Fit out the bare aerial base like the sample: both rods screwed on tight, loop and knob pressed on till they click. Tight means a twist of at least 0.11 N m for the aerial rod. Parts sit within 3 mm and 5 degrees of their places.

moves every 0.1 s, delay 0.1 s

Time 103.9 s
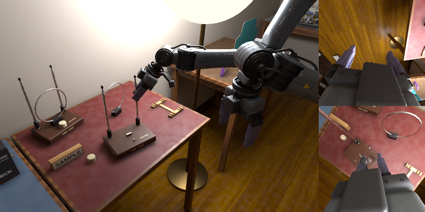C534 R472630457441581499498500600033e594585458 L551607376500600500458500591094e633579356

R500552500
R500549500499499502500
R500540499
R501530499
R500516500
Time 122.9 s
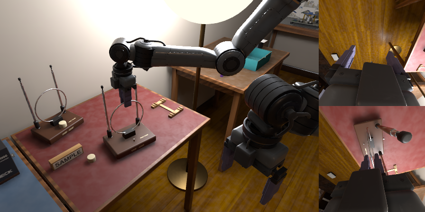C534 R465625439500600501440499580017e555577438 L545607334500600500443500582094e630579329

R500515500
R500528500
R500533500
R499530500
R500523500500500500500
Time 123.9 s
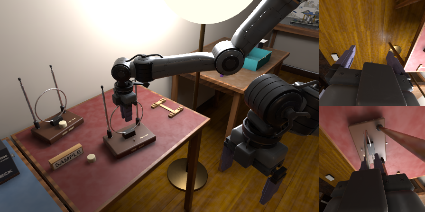C534 R464643439499600501440499580017e555577438 L545607335500600500443500582094e630579329

R507514499
hold
R505508500
R504501500
R502491500
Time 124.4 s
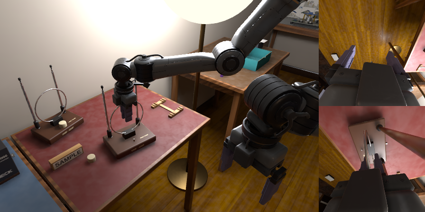C534 R464643439499600501440499580017e555577438 L545607334500600500443500582094e630579329

R500481500
R499472500
R500469500
R500472500
R500478500
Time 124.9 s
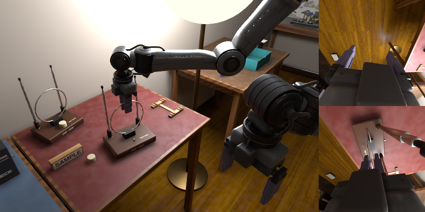C534 R465631439500600501440499580017e555577438 L545607334500600500443500582094e630579329

R500488500
R500496500
hold
R500500500500500500483
hold
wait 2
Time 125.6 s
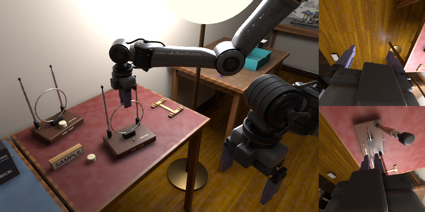C534 R465626439500600501440499580017e555577438 L545607334500600500443500582094e630579329

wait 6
R499501500
hold
hold
R499499500
R499498500
hold
hold
R499498500500500500520
hold
R499497500
hold
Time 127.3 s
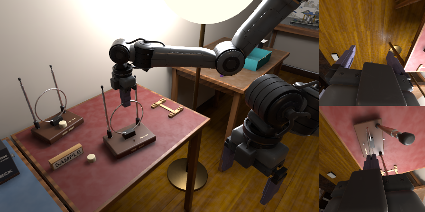C534 R465626439500600501440500580004e555577438 L545607334500600500443500582094e630579329

hold
hold
hold
hold
R500501500
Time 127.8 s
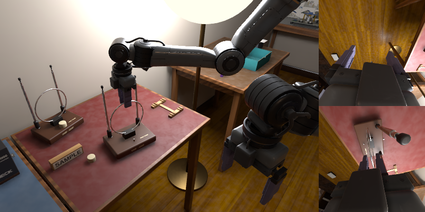C534 R464625439500600501440500580024e555577438 L545607334500600500443500582094e630579329

hold
hold
hold
R500484499500500501524
R500469497499501502500
R498470489498505507500
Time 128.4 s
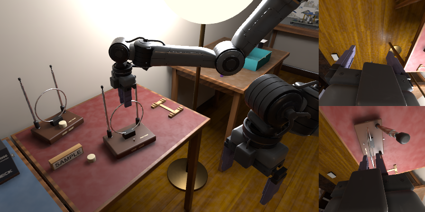C534 R465623438500600501440499580024e555577438 L545607334500600500443500582094e630579329

R497478480497509512500
R498486475496511513500
R497492473496513512500
R498504469496515510500
R499517467496516508500
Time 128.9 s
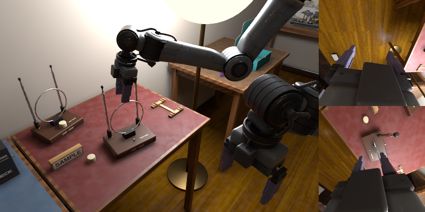C534 R463611428480598497456494589048e562581434 L545607335500600500443500582094e630579329

R500529467496515504500
R500538468496515500500
R501543472497513497500
R502544477499511494500
R502537483499508494500
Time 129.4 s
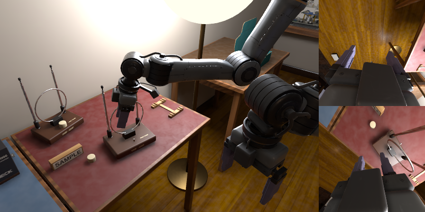C534 R463628411474597497483498599048e565582430 L545607334500600500443500582094e630579329

R501527488499506496500
R502515493
hold
R500500500500500500500
hold
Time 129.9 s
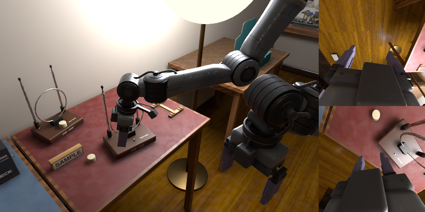C534 R464641405481598499492500600048e562580425 L545607334500600500443500582094e630579329

B501499500
B504492502
R499499501 B510480505
B517467509
B523457511
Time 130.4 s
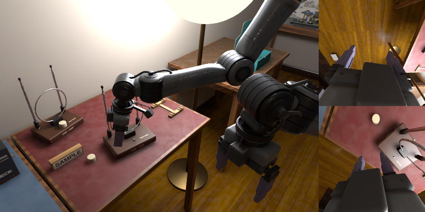C534 R459641406481598498491500600048e558580427 L540607336500600500442500581094e626579331

B526452512
B525452512
B522457511
B518466509
B511479506
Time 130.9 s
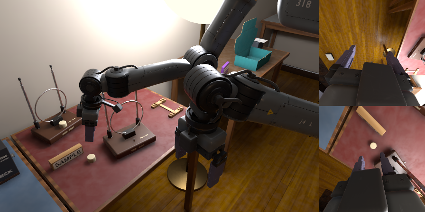C534 R432640411481598498487500599048e532580435 L517607345500600500438500579094e604579343

hold
hold
hold
hold
hold
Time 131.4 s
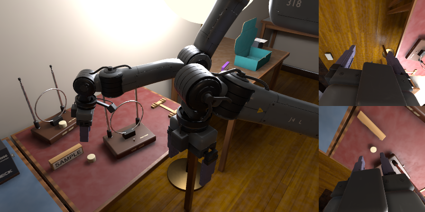C534 R430641411481598497486500599048e526580437 L515607345500600500438500578094e600579345

hold
R500515501
R500531501
R501542501
R501544502
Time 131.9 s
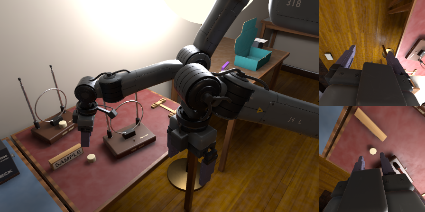C534 R429649411481598497486500599048e526579436 L515607345500600500438500578094e600579345

R500539502
R500529501
R500515500
hold
hold
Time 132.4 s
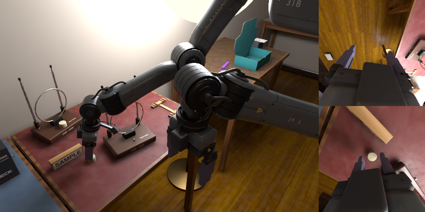C534 R430665412481598497486500599048e521576434 L514607345500600500438500578094e600579345

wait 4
R501500500
hold
hold
hold
R500508500
R500516500
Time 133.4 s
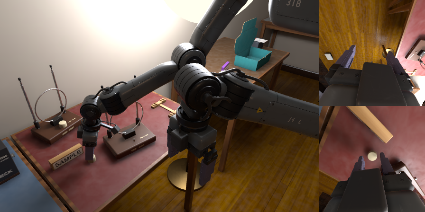C534 R430665412481598497486500599048e521576434 L514607345500600500438500578094e600579345

R499516500
R499513500
hold
R500502500
hold
